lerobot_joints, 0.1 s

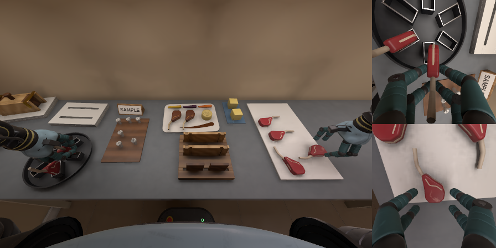R joints 95 94 -101 85 90 -84 -5, 375 -586 69, 0 0 -100, 100 -6 0, 59, tips 19 -38 131, 19 37 131, -19 38 131, -19 -38 131. L joints 59 118 -70 131 -92 60 19, 343 448 101, 29 4 -96, 96 0 29, 16, tips 19 14 130, 19 -18 131, -19 -7 130, -19 4 131. Torso joints 716. Base. Head 0 52. Camera 127 0 529, 62 0 -78, 0 -100 0
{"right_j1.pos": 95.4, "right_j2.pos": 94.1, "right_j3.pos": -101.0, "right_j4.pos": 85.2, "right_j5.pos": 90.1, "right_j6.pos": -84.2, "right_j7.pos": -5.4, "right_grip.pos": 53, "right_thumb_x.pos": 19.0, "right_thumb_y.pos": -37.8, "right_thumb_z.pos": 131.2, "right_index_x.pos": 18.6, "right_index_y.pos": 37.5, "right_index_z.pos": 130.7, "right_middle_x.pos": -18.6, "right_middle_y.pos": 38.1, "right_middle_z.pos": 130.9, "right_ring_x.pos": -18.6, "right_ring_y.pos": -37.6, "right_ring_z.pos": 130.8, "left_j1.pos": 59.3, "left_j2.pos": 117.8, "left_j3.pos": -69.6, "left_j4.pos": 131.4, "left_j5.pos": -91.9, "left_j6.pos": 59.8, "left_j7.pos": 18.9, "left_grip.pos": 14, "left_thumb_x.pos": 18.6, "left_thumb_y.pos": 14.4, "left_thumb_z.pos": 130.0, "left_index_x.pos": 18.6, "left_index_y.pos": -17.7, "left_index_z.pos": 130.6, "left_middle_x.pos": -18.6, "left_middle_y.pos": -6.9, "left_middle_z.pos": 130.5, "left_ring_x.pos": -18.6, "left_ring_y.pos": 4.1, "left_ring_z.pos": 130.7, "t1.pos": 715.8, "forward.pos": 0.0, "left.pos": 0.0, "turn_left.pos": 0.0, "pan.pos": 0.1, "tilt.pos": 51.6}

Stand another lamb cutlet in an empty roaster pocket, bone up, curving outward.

{"right_j1.pos": 94.0, "right_j2.pos": 94.0, "right_j3.pos": -102.2, "right_j4.pos": 85.1, "right_j5.pos": 90.5, "right_j6.pos": -81.4, "right_j7.pos": -6.2, "right_grip.pos": 53, "right_thumb_x.pos": 19.0, "right_thumb_y.pos": -38.3, "right_thumb_z.pos": 130.7, "right_index_x.pos": 18.6, "right_index_y.pos": 37.8, "right_index_z.pos": 130.7, "right_middle_x.pos": -18.6, "right_middle_y.pos": 38.5, "right_middle_z.pos": 130.9, "right_ring_x.pos": -18.6, "right_ring_y.pos": -38.3, "right_ring_z.pos": 130.8, "left_j1.pos": 58.8, "left_j2.pos": 118.9, "left_j3.pos": -71.2, "left_j4.pos": 132.2, "left_j5.pos": -92.9, "left_j6.pos": 57.9, "left_j7.pos": 18.9, "left_grip.pos": 1, "left_thumb_x.pos": 18.6, "left_thumb_y.pos": 5.3, "left_thumb_z.pos": 126.6, "left_index_x.pos": 18.6, "left_index_y.pos": -3.9, "left_index_z.pos": 125.0, "left_middle_x.pos": -18.6, "left_middle_y.pos": 7.4, "left_middle_z.pos": 123.3, "left_ring_x.pos": -18.6, "left_ring_y.pos": -11.3, "left_ring_z.pos": 122.5, "t1.pos": 715.8, "forward.pos": 0.0, "left.pos": 0.0, "turn_left.pos": 0.0, "pan.pos": 0.3, "tilt.pos": 51.7}
